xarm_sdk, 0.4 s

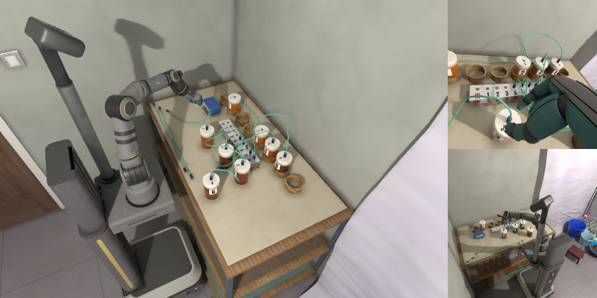R 442 299 305, 14 38 -92, 75 -64 -15, 14, tips 13 20 104, 13 58 105, 5 36 62. Base. Camera 72 -795 1187, 30 62 -73, 90 -43 0
arm.set_servo_cartesian([442.3, 299.1, 304.6, -170.7, -21.8, 46.0])
arm.set_gripper_position(152)
arm.move_thumb(12.8, 20.1, 104.1)
arm.move_index(13.0, 58.1, 105.3)
arm.move_middle(5.1, 36.2, 62.2)
base.move(0.0, 0.0, 0.0)

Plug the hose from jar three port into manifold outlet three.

arm.set_servo_cartesian([440.5, 315.1, 318.0, -169.6, -14.7, 54.7])
arm.set_gripper_position(153)
arm.move_thumb(12.4, 19.9, 104.1)
arm.move_index(13.0, 58.6, 105.2)
arm.move_middle(5.2, 36.3, 61.6)
base.move(0.1, -0.2, 0.0)
